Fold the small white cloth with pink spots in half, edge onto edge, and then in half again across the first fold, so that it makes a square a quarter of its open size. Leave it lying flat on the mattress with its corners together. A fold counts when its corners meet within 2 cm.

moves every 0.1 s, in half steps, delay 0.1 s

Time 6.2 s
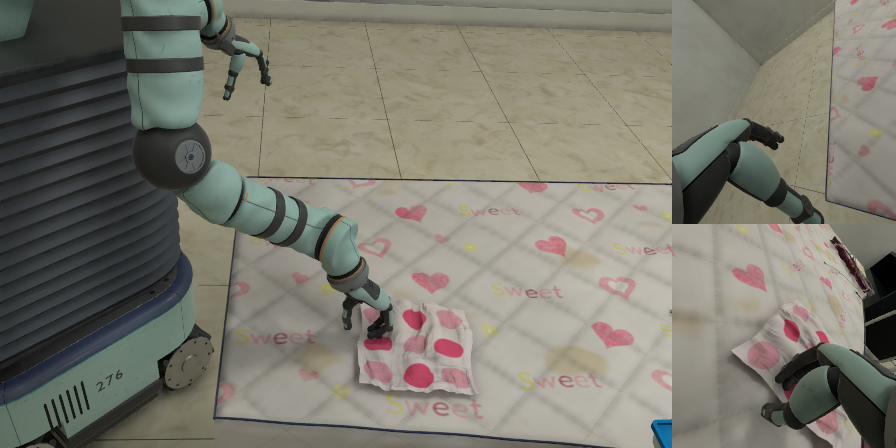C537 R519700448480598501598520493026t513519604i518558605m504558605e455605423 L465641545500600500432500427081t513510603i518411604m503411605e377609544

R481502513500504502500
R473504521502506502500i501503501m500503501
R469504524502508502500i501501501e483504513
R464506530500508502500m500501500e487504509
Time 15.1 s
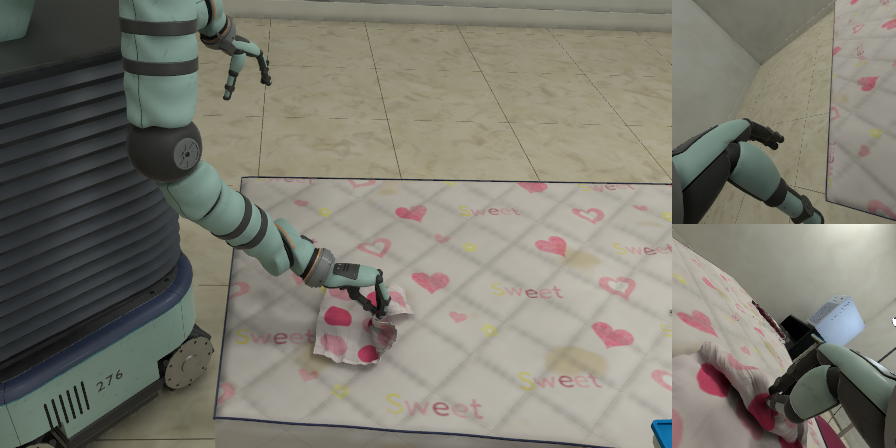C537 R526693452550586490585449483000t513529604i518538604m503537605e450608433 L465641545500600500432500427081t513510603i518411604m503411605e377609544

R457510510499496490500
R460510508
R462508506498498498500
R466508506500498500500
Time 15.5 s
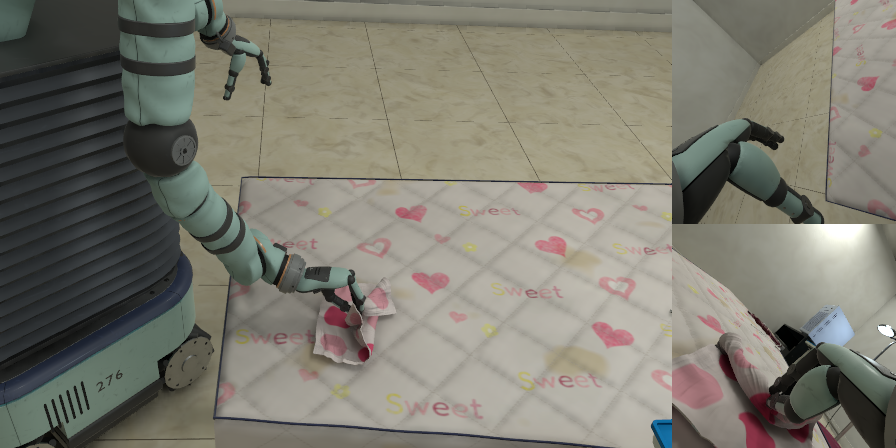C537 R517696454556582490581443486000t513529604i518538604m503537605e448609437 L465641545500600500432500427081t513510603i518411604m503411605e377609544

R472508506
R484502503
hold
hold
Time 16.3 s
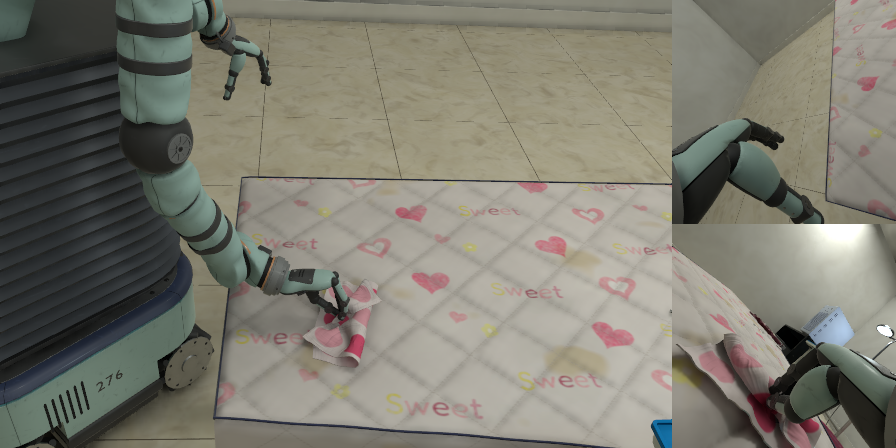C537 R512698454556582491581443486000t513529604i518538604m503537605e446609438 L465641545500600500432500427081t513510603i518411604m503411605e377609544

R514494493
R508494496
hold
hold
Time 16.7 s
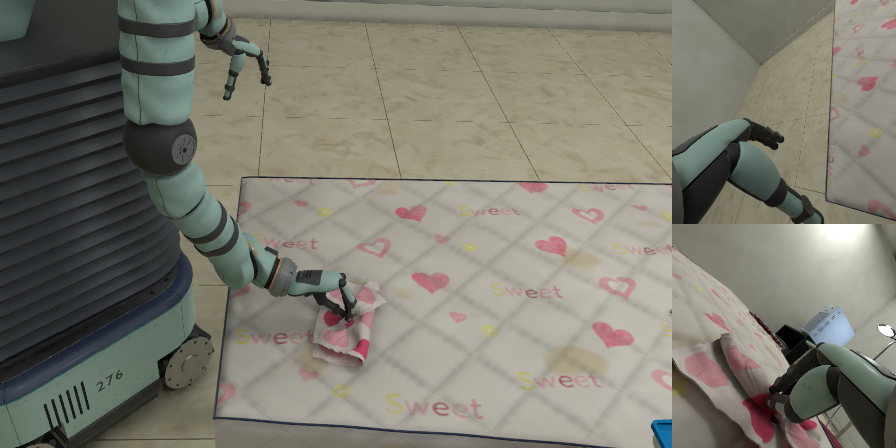C537 R514697453556582491581443486000t513529604i518538604m503537605e448609437 L465641545500600500432500427081t513510603i518411604m503411605e377609544

hold
R496496500500500502500
R492494502t502520492i498489494m501496497
R490492501500500504500t501507498i500504500m500509501
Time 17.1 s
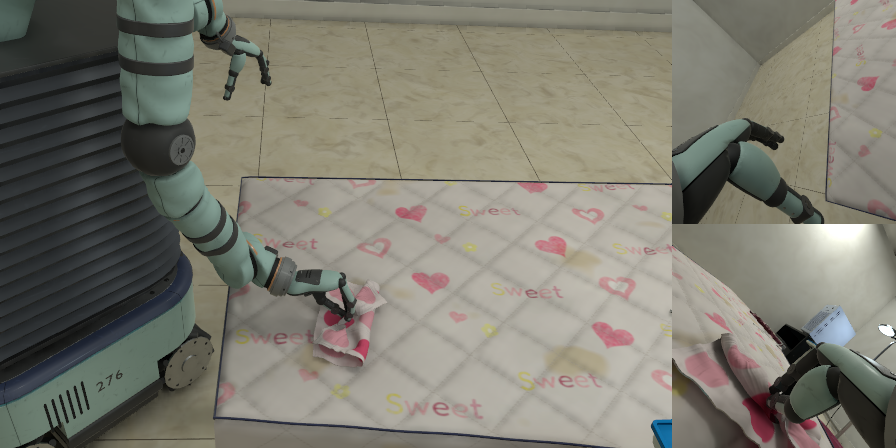C537 R514697454555583491582444486000t513529604i518538604m503537605e447609437 L465641545500600500432500427081t513510603i518411604m503411605e377609544

R490492499502500504500t500493501i500516502m499518501
R492494502502500504500t500489501i500519501m500518500
R492494502500500504500t500486501i499519500m501513499
R490492501500500504500t500493501i500510500m501509500
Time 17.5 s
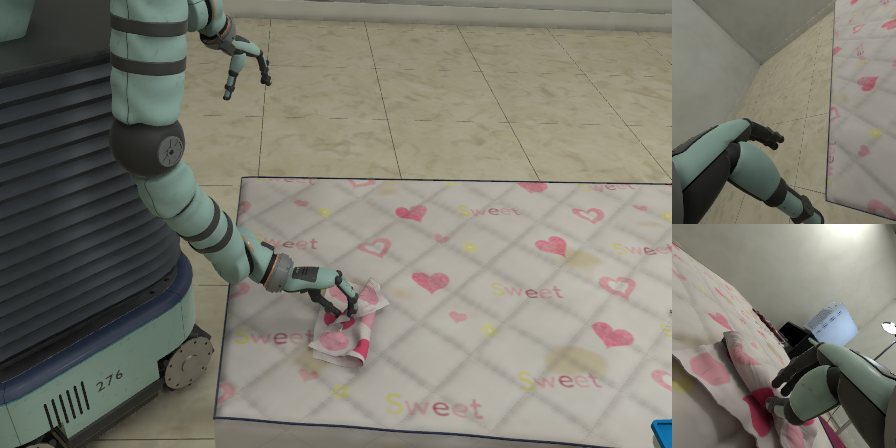C537 R512697454553585491583447486017t513523604i518553606m502553605e445608435 L465641545500600500432500427081t513510603i518411604m503411605e377609544

R490492501502500504500i500504500
R490494501502500504500
R492492502502500506500
R494484502501500512500
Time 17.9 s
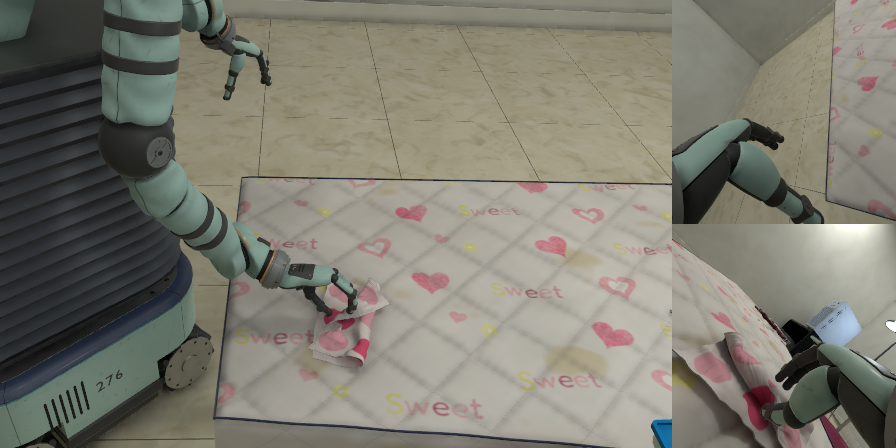C537 R510696454550586492585450485029t513519605i518560605m503560605e442607433 L465641545500600500432500427081t513510603i518411604m503411605e377609544

R500474500503500518500
R512470503505502524500e484486467
R522474505505502526500e504490470
R530480510505502526500e523496475
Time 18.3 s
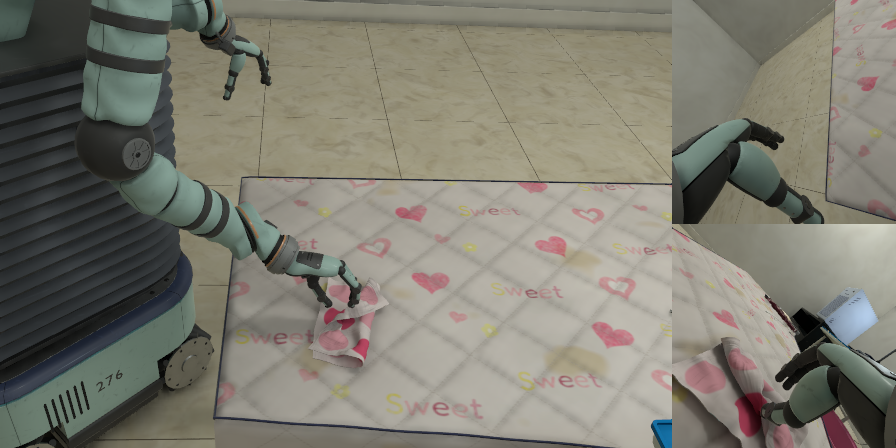C537 R511691455535593494592464483029t513519605i518560605m503560605e437605427 L465641545500600500432500427081t513510603i518411604m503411605e377609544

R537482512506502528500e539498478
R541484514506502528500e551500481
R537484512505502526500e549500489
R522490507503502516500
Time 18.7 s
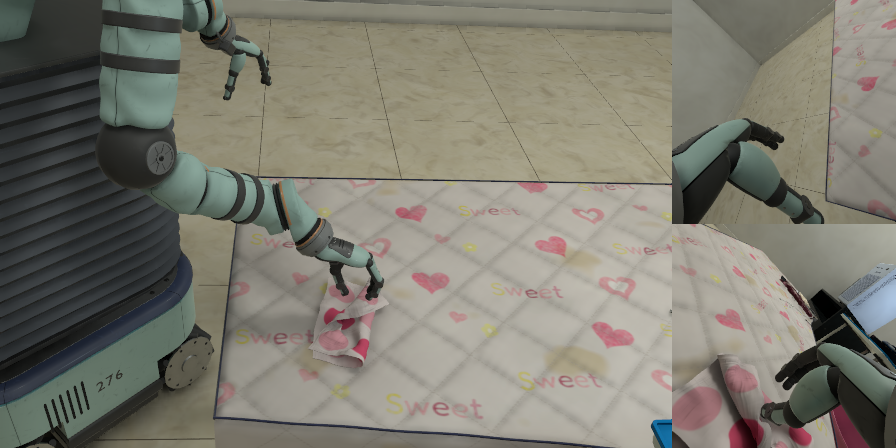C537 R518688458515599497597485481029t513519605i518560605m503560605e445604422 L465641545500600500432500427081t513510603i518411604m503411605e377609544

R506494502
hold
R498496500500500500500
hold
hold
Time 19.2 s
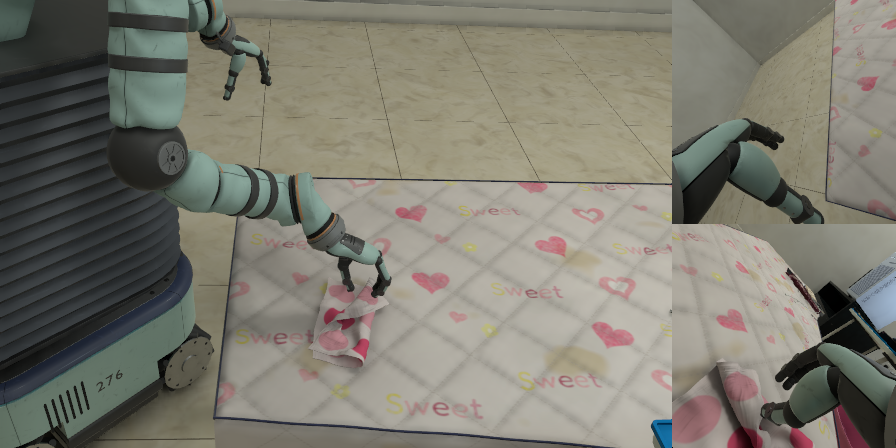C537 R520688458510599498597490480029t513519605i518560605m503560605e448604421 L465641545500600500432500427081t513510603i518411604m503411605e376609544

R510498503503508512500t500499500i500501500m500501500
R522498507509514525500t500493500i500507500m500507500
R525498513510516531500t500489500i500511500m500511500
R523500511510516531500i500509500
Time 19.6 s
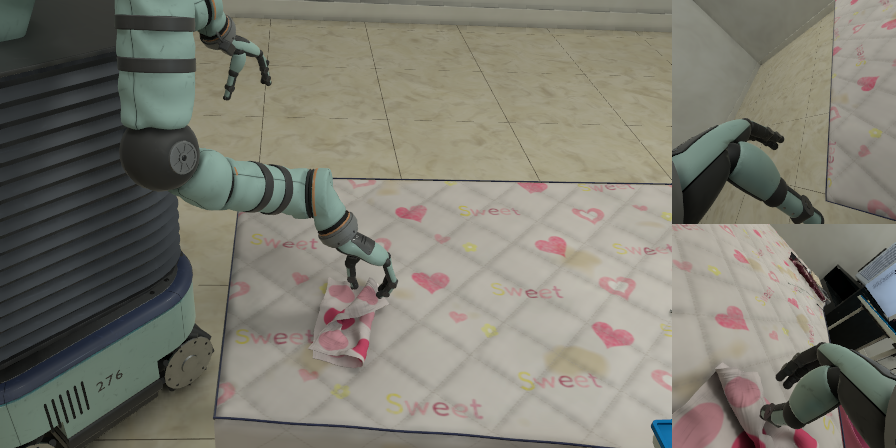C537 R522688459498600502596502473035t513516605i518563605m503563605e451604422 L465641545500600500432500427081t513510603i518411604m503411605e377609544

R523500511510516531500
R523498511510516531500
R523500511510516531500
R521504511508516528500
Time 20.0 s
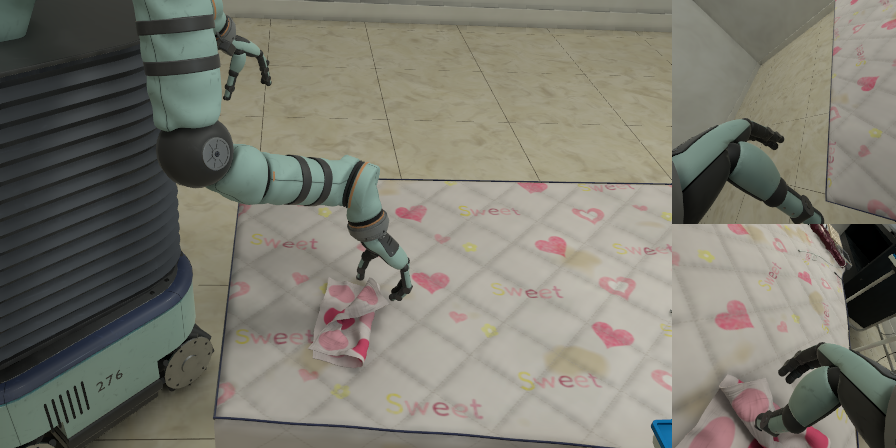C537 R527689462476596511589527463050t513508605i518570605m503571605e461606427 L465641545500600500432500427081t513510603i518411604m503411605e376609544

R516514507507510520500
R510522501505504512500
R506528498504502508500
R504528500504500506500
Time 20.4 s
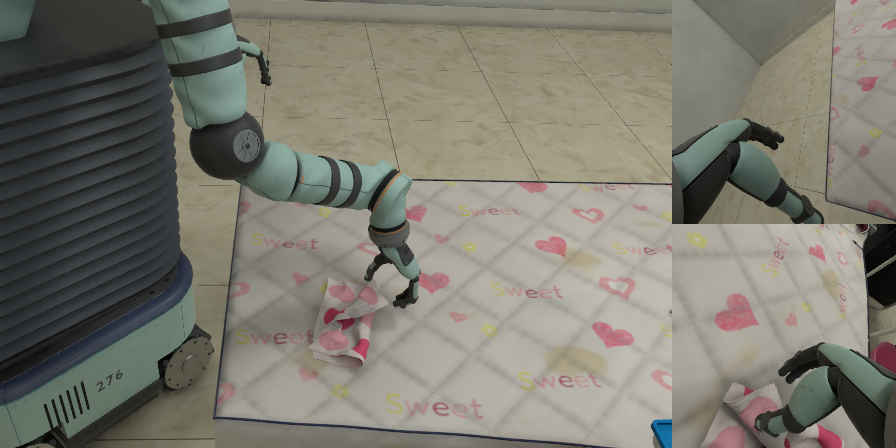C537 R530693464463591518581541459050t513508605i518570605m503571605e470606432 L465641545500600500432500427081t513510603i518411604m503411605e376609544

R496518504
R488510505
R484502507500500500500
R481496509
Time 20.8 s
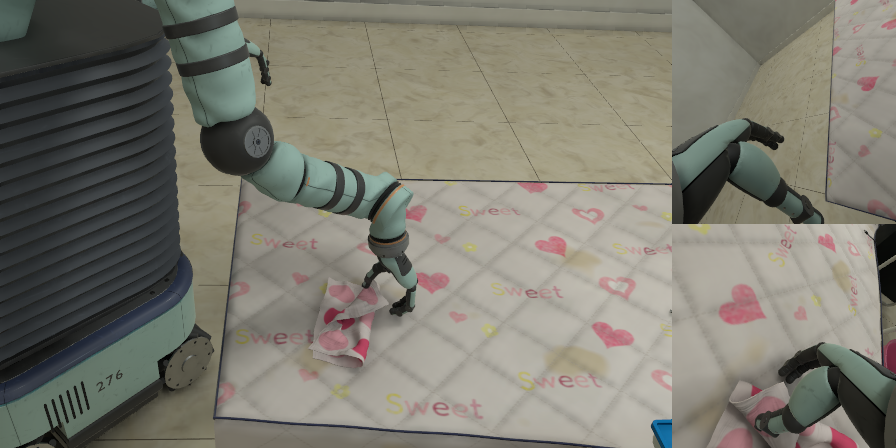C537 R529698465461590519581544460050t513508605i518570605m503571605e472606435 L465641545500600500432500427081t513510603i518411604m503411605e376609544

R481492509
R481490509
R486484507e492500492
R490480505
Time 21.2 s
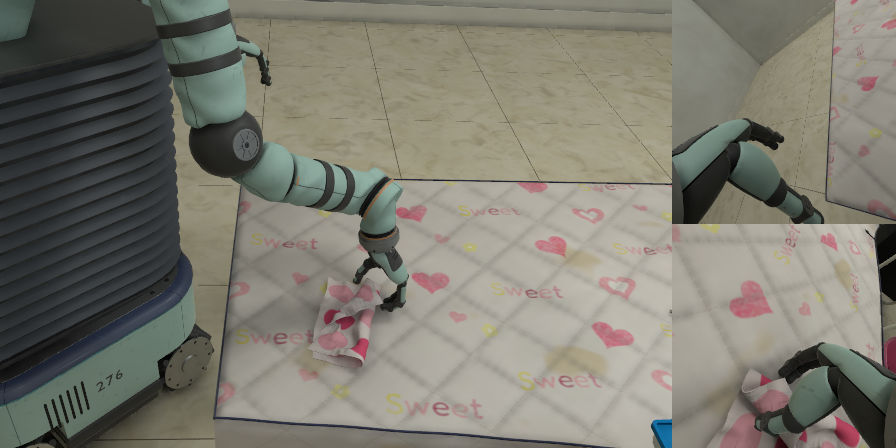C537 R525697467461590519580544460050t513508605i518570605m503571605e469607435 L465641545500600500432500427081t513510603i518411604m503411605e376609544

R488480505500500498500
R483484509498500494500
R481488513496500492500
R479490513496500492500
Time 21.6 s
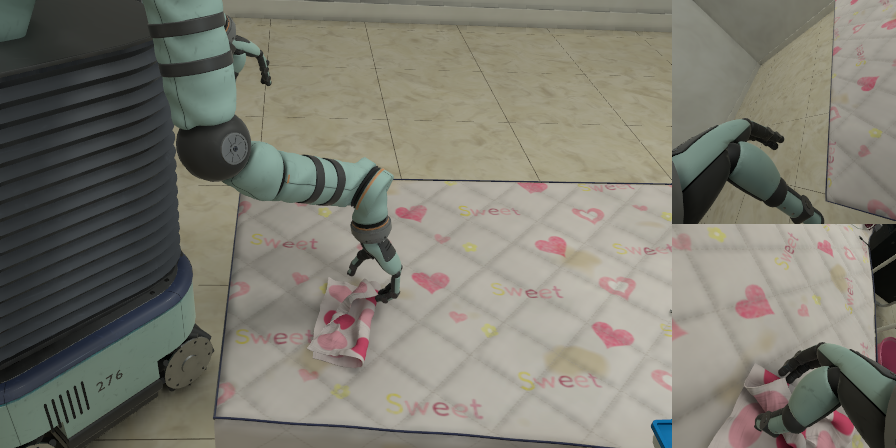C537 R522693468463591518582541460050t513508605i518570605m503571605e465607432 L465641545500600500432500427081t513510603i518411604m503411605e376609544

R488492507
R494494502498500498500
R498496500
hold
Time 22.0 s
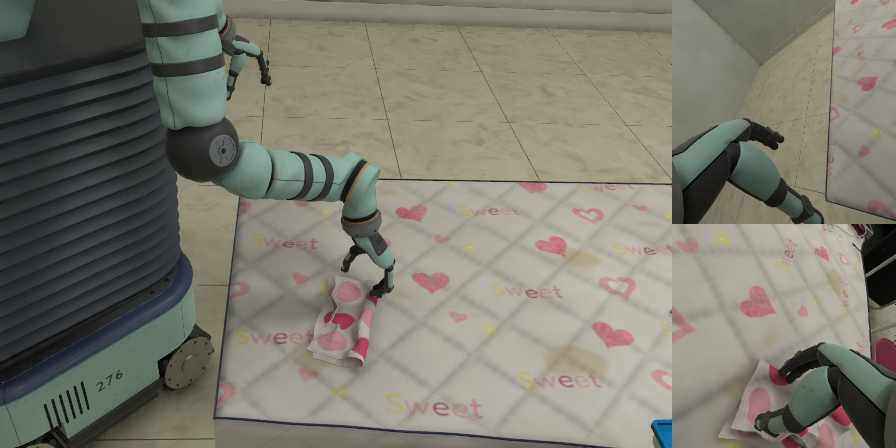C537 R520693470466593517583538459050t513508605i518570605m503571605e462607432 L465641545500600500432500427081t513510603i518411604m503411605e376609544

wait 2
R500496500500498500500t500499500m500499500
R500486500502484498500t500505500i500495500m500495500
R498478500502470496500t500509500
R496480496502464496500m500495500
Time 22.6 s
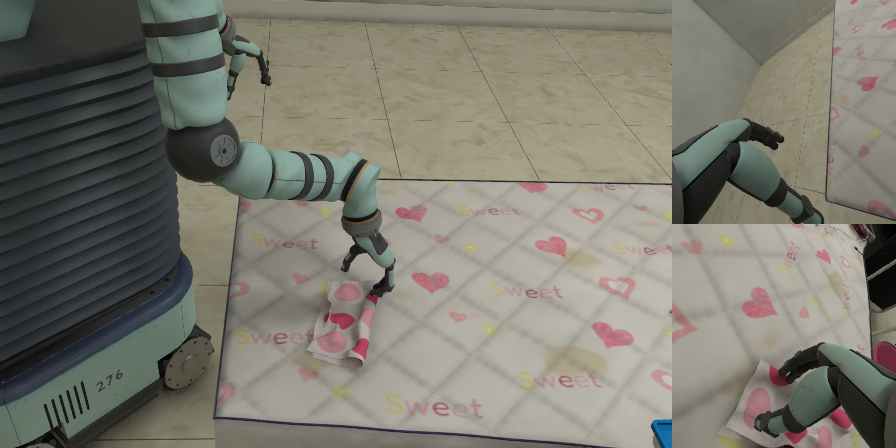C537 R520692470466593515585537463049t513508605i518570605m503570605e462607431 L465641545500600500432500427081t513510603i518411604m503411605e376609544

R494484492502464496500t500504500i500495500m500495500
R491490483502464496500i500498500m500498500
R487496477502464494500t500510498i500492499m500496499
R487498475504464494500t500503499i500498500m500499500
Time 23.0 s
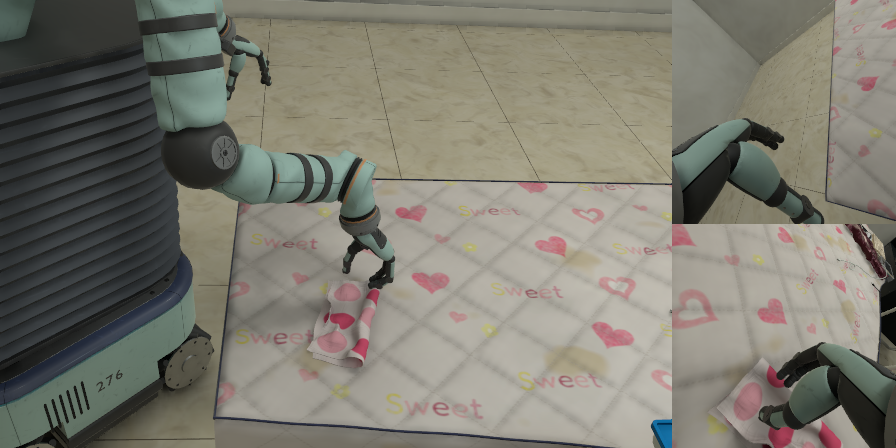C537 R519689467466594507593535488036t513515605i518564605m503564605e463604423 L465641545500600500432500427081t513510603i518411604m503411605e376609544

R487498473504464496500t500511498i500493499m500496499
R487498473502464496500t500496500i500502500m500499500
R485498473502464496500i500502500
R485498473502464496500
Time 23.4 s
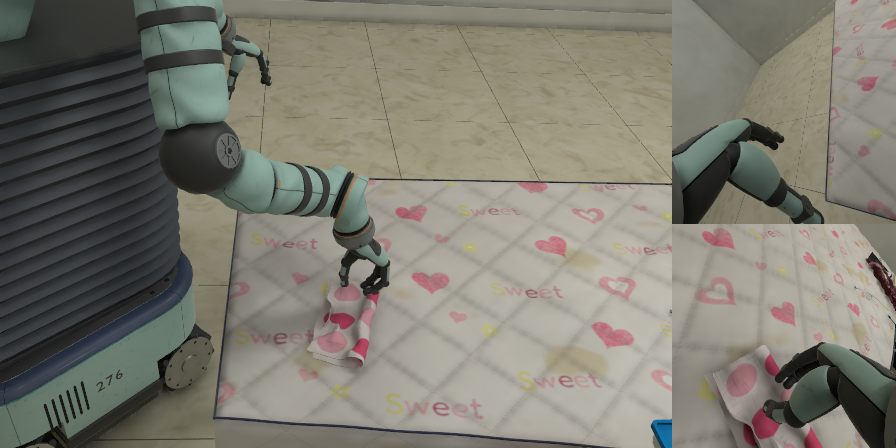C537 R516690462469595500594531515024t513523604i518558605m503561605e465599414 L465641545500600500432500427081t513510603i518411604m503411605e376609544

R485500473502464496500
R485500475502464496500
R487498473502464496500
R487498473504464496500
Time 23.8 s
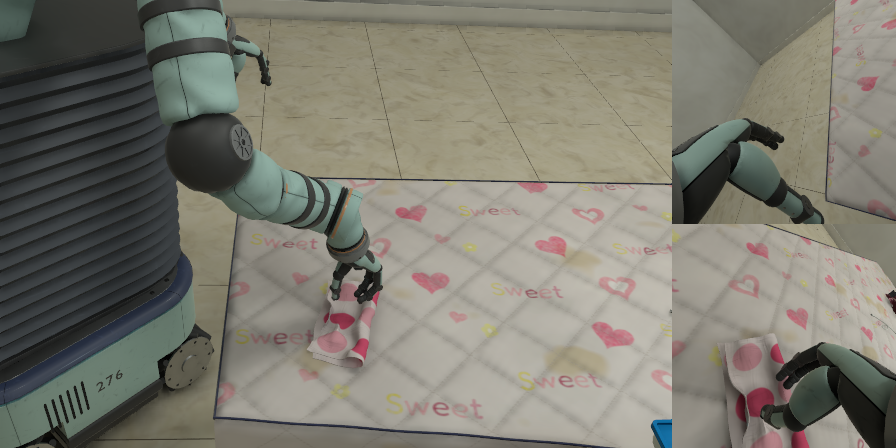C537 R513690456473596493587528541032t513517604i518562605m503561605e469593406 L465641545500600500432500427081t513510603i518411604m503411605e376609544

R485498473504464496500
R485498475502464496500
R485498475502462496500
R485498473502464496500
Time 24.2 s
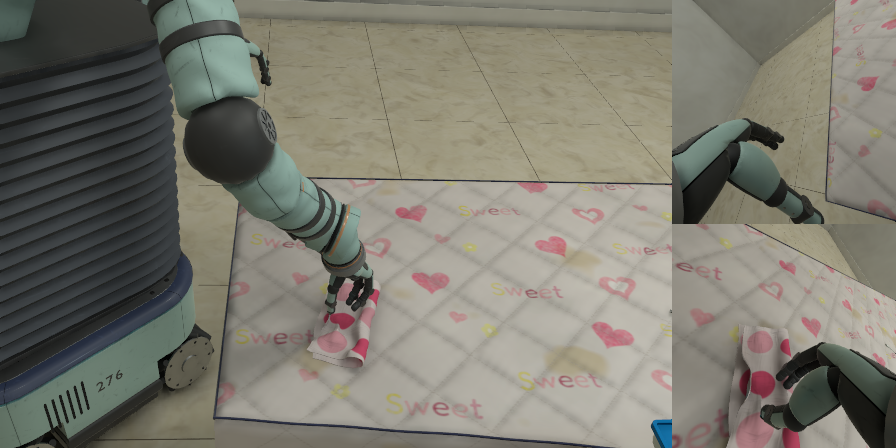C537 R511691450479597488573524564032t513517604i518562605m503561605e476586401 L465641545500600500432500427081t513510603i518411604m503411605e376609544

R487498473502464496500
R487498473502464496500
R485498473502464496500
R485498473502464496500
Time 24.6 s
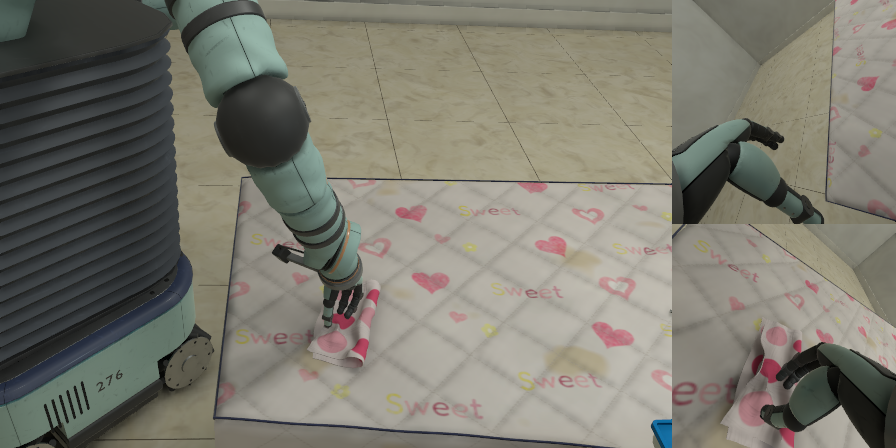C537 R508691444486598484553521582032t513517604i518562605m503561605e484580399 L465641545500600500432500427081t513510603i518411604m503411605e376609544

R485498475502464496500
R485500473502464496500
R487504475502466496500
R491512483500480498500
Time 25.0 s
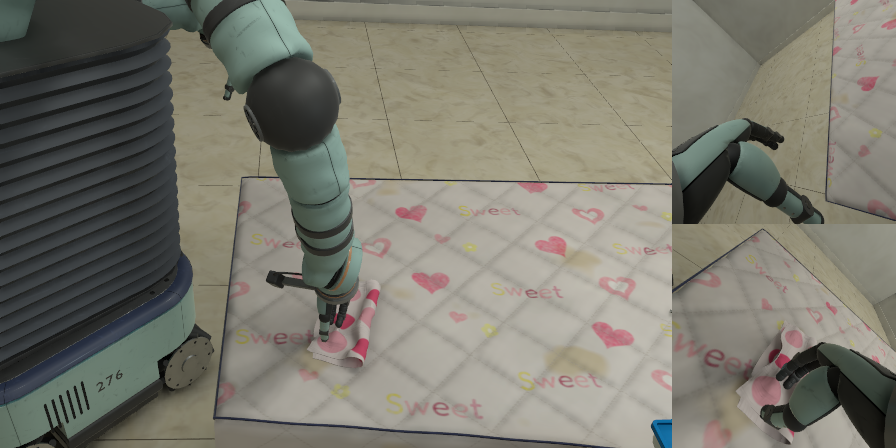C537 R505692438494598484529517594032t513517604i518562605m503561605e491576401 L465641545500600500432500427081t513510603i518411604m503411605e376609544

R496520496500492500500
R498524500
R498522500
R498520500
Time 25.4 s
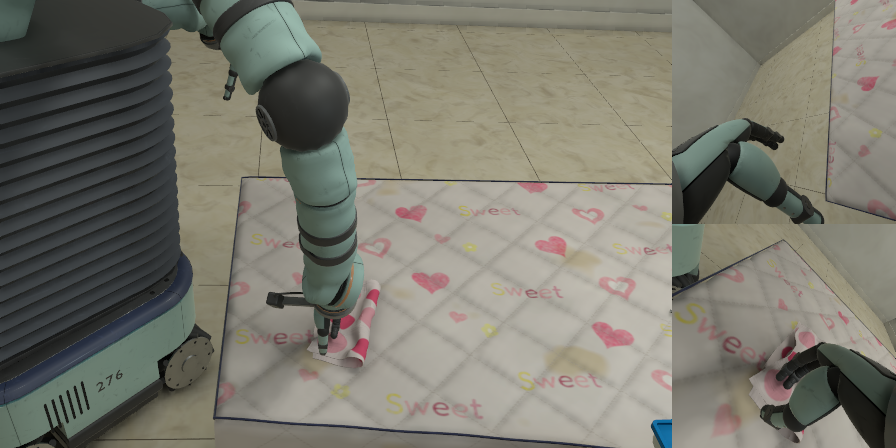C537 R505696436497599484519517597032t513517604i518562605m503561605e493579405 L465641545500600500432500427081t513510603i518411604m503411605e376609544

R500516498
R498508492
R501500486
R499492484
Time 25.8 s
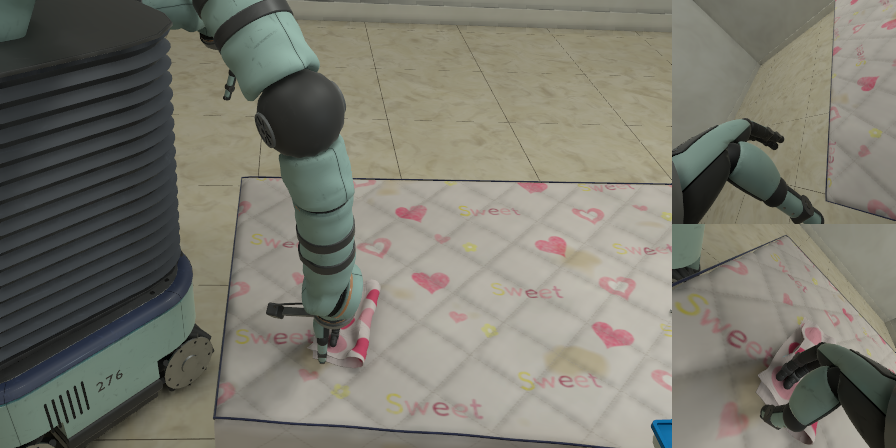C537 R505700435496599484519517597032t513517604i518562605m503561605e492582408 L465641545500600500432500427081t513510603i518411604m503411605e376609544

R499486488
R498476494i500499500
R500470500
R505470510502500500500
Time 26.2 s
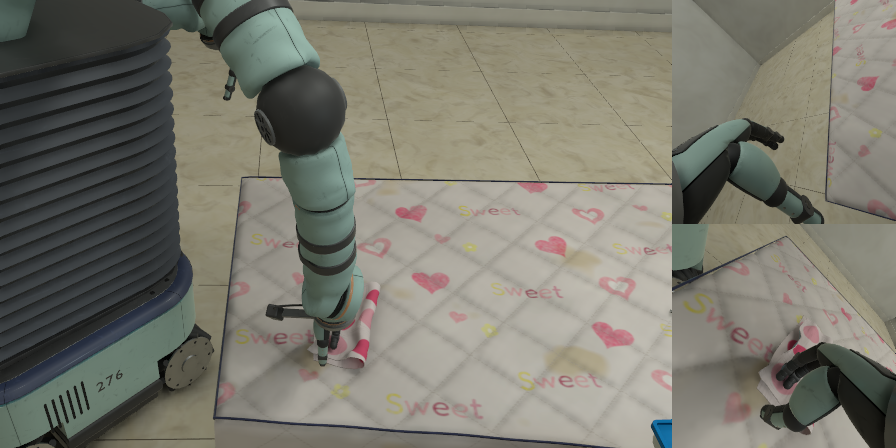C537 R504698433496599483519517597032t513517604i518562605m503561605e492580405 L465641545500600500432500427081t513510603i518411604m503411605e376609544

R509472521504500498500
R516474531508500498500
R520476537510500499500
R522478541510500497500
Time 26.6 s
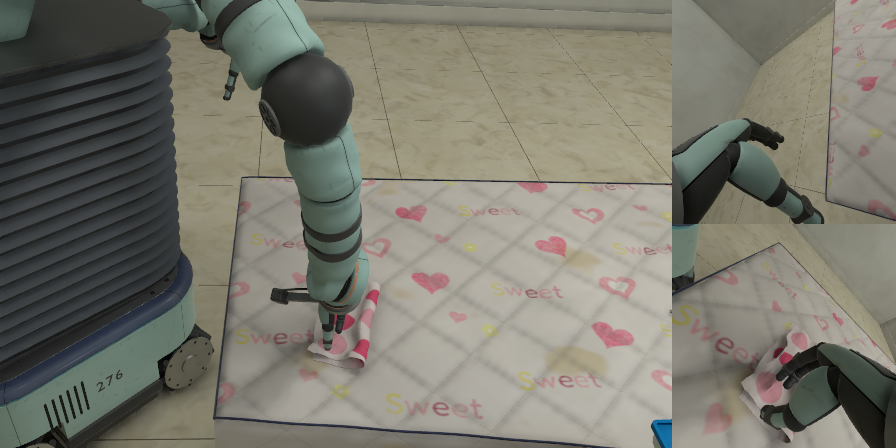C537 R507692437497599487519514597032t513517604i518562605m503561605e494576403 L465641545500600500432500427081t513510603i518411604m503411605e376609544

R522480539510502497500
R513486525
R502492508502500500500
R498496500
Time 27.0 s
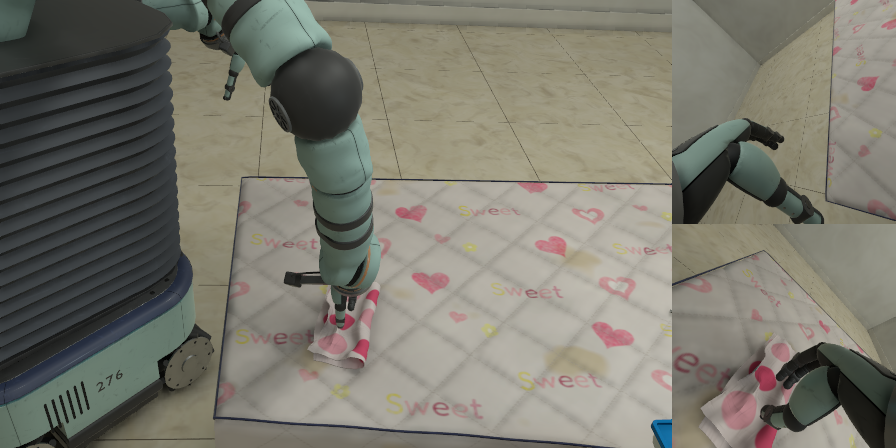C537 R511689445499600493520507598032t513517604i518562605m503561605e496575404 L465641545500600500432500427081t513510603i518411604m503411605e376609544

hold
R496498498
R485504485496500500500
R471510472492500502500
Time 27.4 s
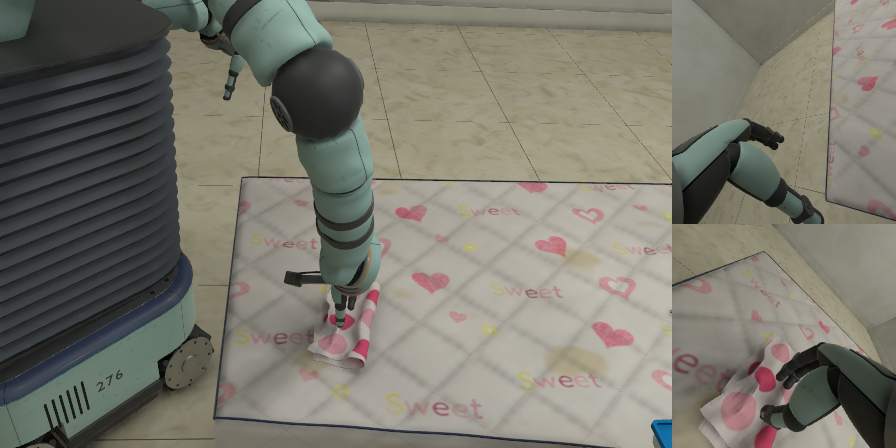C537 R511689445498600493520507598032t513517604i518562605m503561605e496575404 L465641545500600500432500427081t513510603i518411604m503411605e376609544

R466514466490500501500
R466514466490500501500
R470516470492500502500
R475518477494500502500
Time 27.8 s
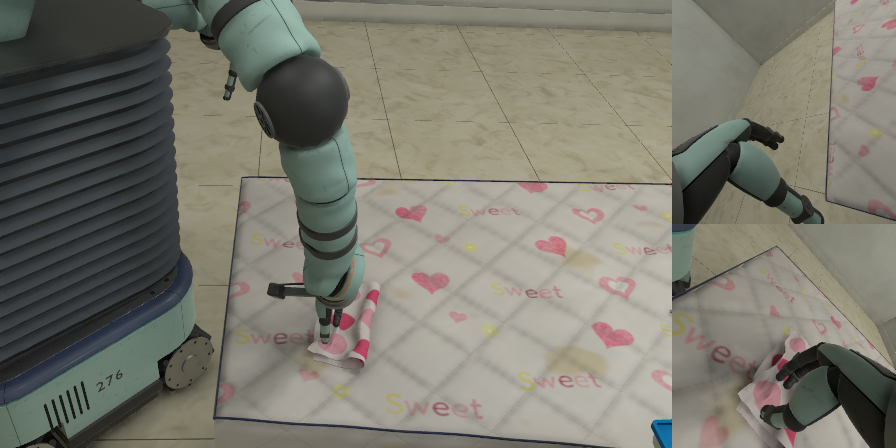C537 R504693438497599486520514597032t513517604i518562605m503561605e492576402 L465641545500600500432500427081t513510603i518411604m503411605e376609544

R485520485
R494520496498500500500
R500518496
R504512494
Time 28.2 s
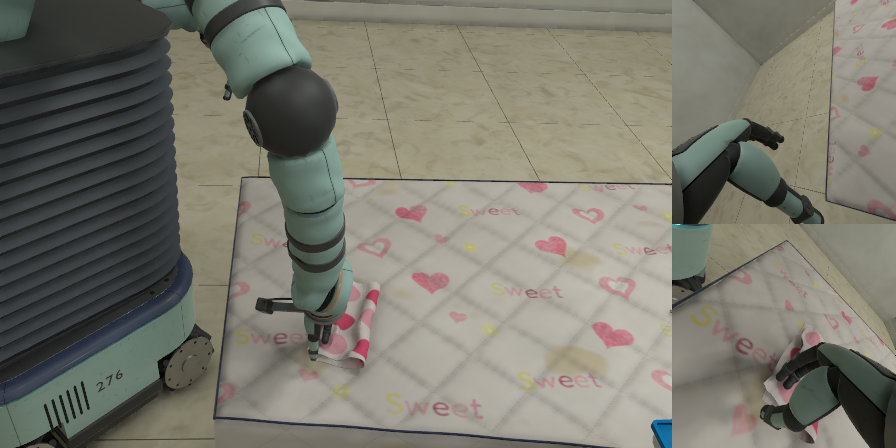C537 R501698434496599483520517597032t513517604i518562605m503561605e490580403 L465641545500600500432500427081t513510603i518411604m503411605e376609544

R507504490
R509498488
R507494486
R507490486
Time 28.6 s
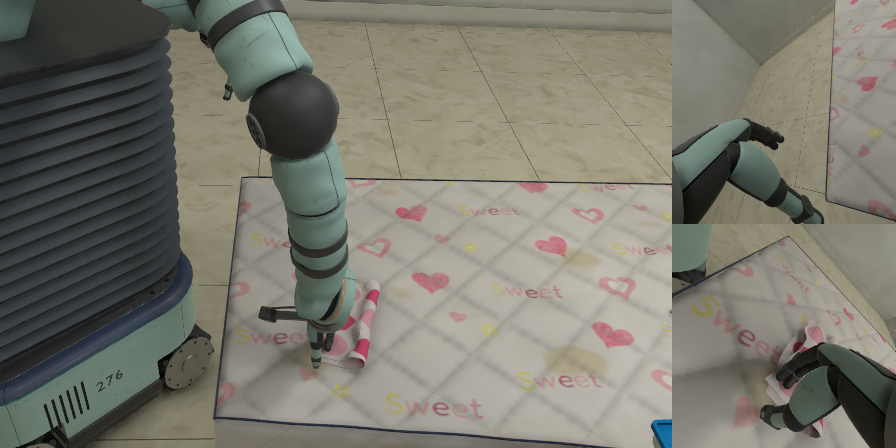C537 R502700432496599483520517597032t513517604i518562605m503561605e491581405 L465641545500600500432500427081t513510603i518411604m503411605e376609544

R503482490
R500476498
R504472508
R507472516502500500500
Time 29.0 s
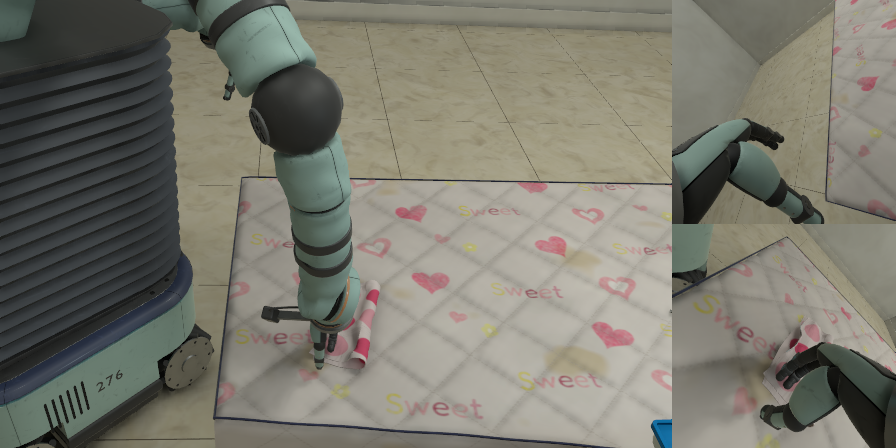C537 R503697430496598483520517597032t513517604i518562605m503561605e491579403 L465641545500600500432500427081t513510603i518411604m503411605e376609544

R512478529506500498500
R520484537508500498500
R524484543508500498500
R522484545508500498500
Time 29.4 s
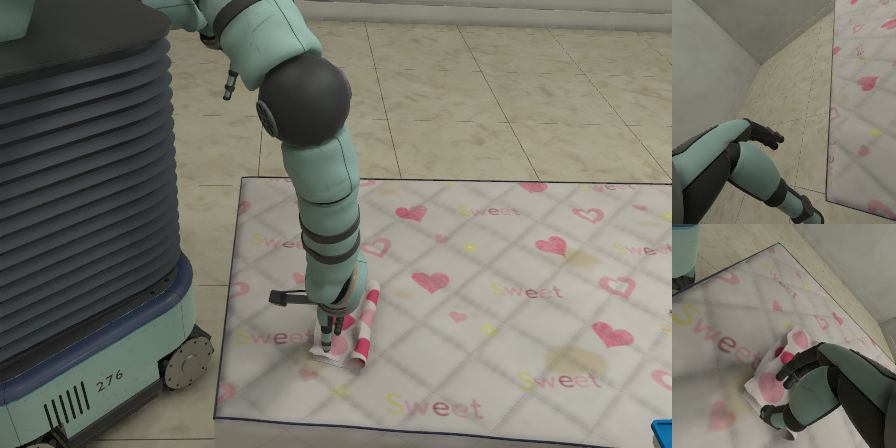C537 R507693436497599486520514597032t513517604i518562605m503561605e494576403 L465641545500600500432500427081t513510603i518411604m503411605e376609544

R524484545508500498500
R522486539508500498500
R513490525506500498500
hold
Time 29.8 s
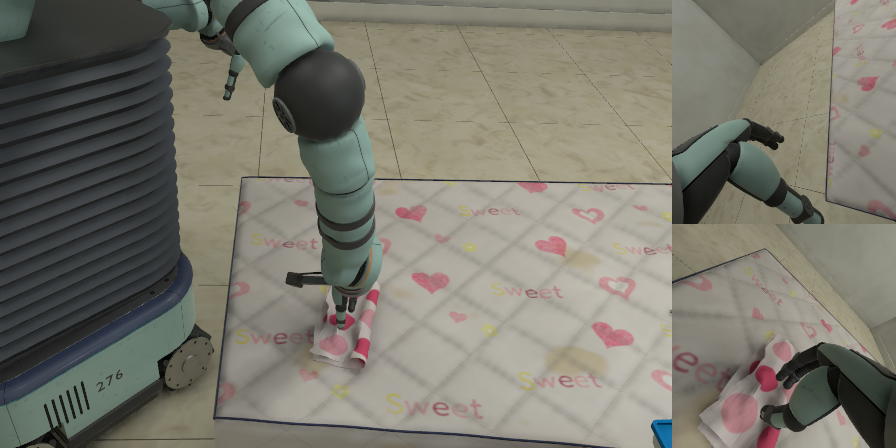C537 R512690446498600492520508598032t513517604i518562605m503561605e497576406 L465641545500600500432500427081t513510603i518411604m503411605e376609544

hold
hold
R503496526
R507498550502500498500
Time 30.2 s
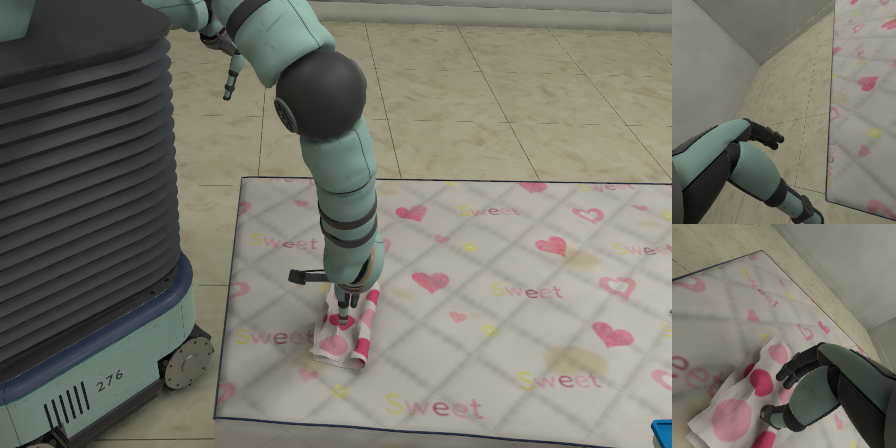C537 R513690448498600493520507598032t513517604i518562605m503561605e497576406 L465641545500600500432500427081t513510603i518411604m503411605e376609544

R509500561
R507500564502500500500
R506500566502500500500
R508502567502500498500
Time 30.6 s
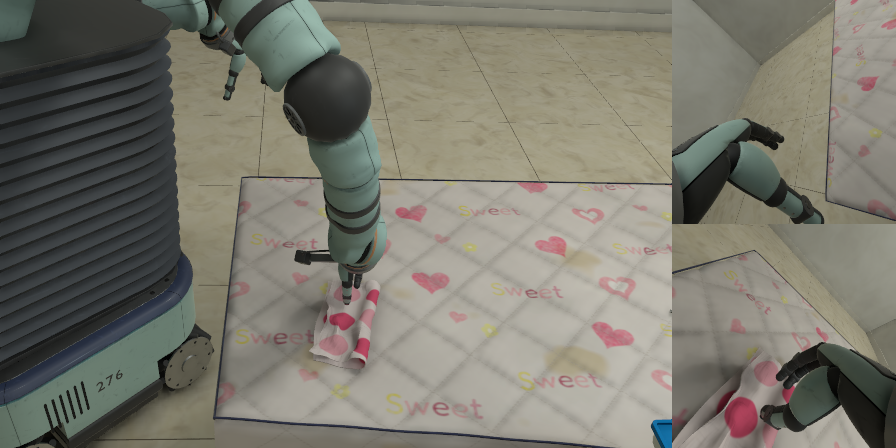C537 R515691461498600495520505598032t513517604i518562605m503561605e499579411 L465641545500600500432500427081t513510603i518411604m503411605e376609544

R508502567
R507500560502500500500
R504498536
R499498512
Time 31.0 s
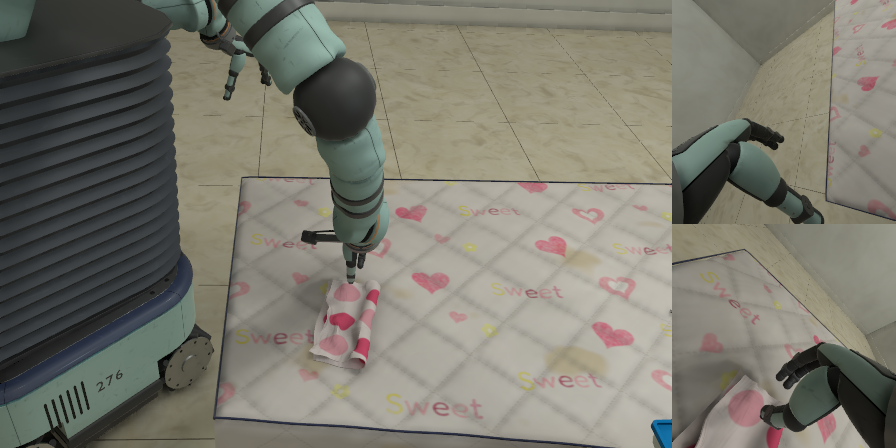C537 R516692475499600496520504598032t513517604i518562605m503561605e501583419 L465641545500600500432500427081t513510603i518411604m503411605e376609544

hold
hold
R500510500
R502524500498500500500
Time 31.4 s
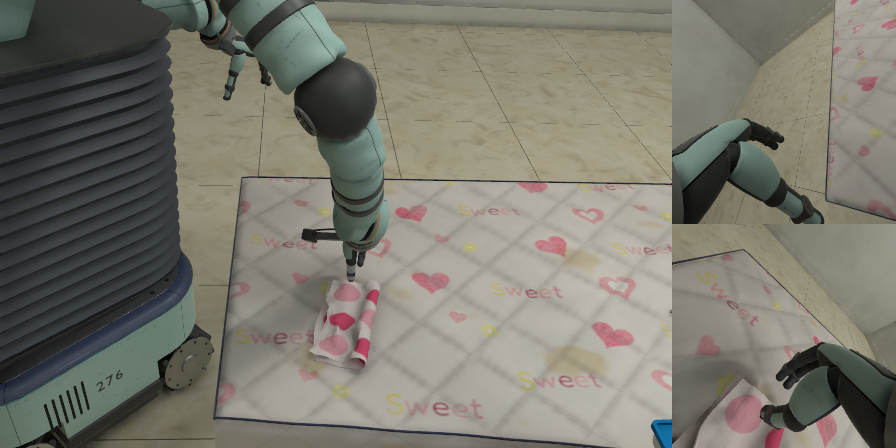C537 R517692476499600496520504598032t513517604i518562605m503561605e502584420 L465641545500600500432500427081t513510603i518411604m503411605e376609544

R502524502
R500520500
R498516500
R498514500
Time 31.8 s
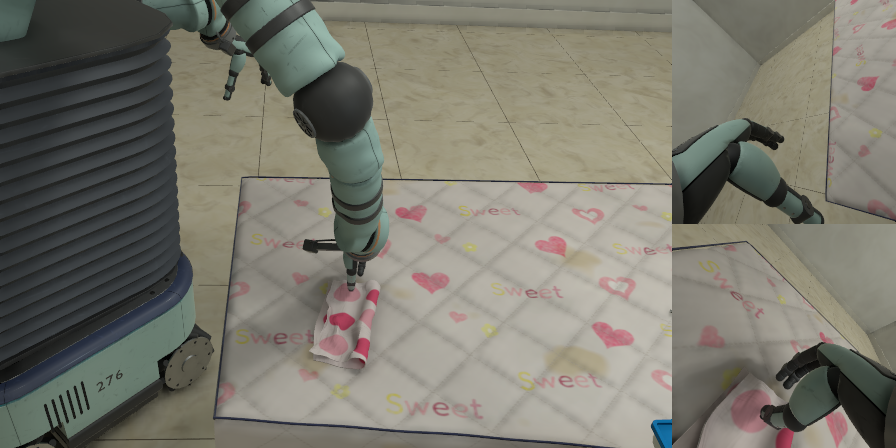C537 R517698476498600496520505598032t513517604i518562605m503561605e501587426 L465641545500600500432500427081t513510603i518411604m503411605e376609544

R500514500
R498514500
R498508500
R498504498498500500500m500501501
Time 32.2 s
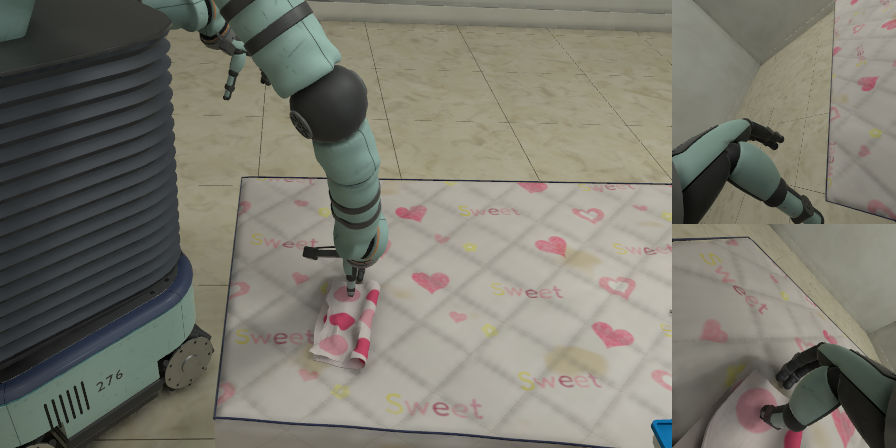C537 R517701476499600496520504598031t513517604i518560605m503561605e500590429 L465641545500600500432500427081t513510603i518411604m503411605e376609544

Ri500502501
Rm500502501
Rt500502501i500500501m500499501
R496504496t500504501i500497501m500496501
R496504494t500505500i500496500
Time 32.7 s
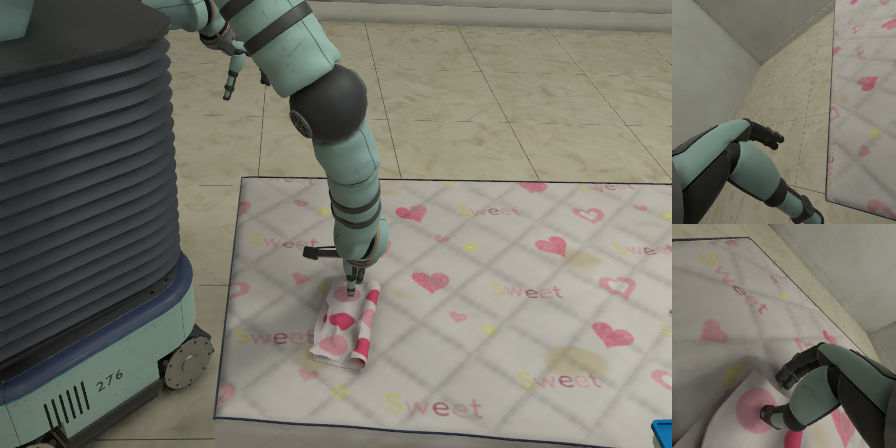C537 R517701476499600496520504598031t513517604i518560605m503560605e500590429 L465641545500600500432500427081t513510603i518411604m503411605e376609544

R497506490t500506500i500495500m500495500
R497506490t500506500i500494500m500494500
R495506488t500505500m500494500
R495506488t500505500m500495500
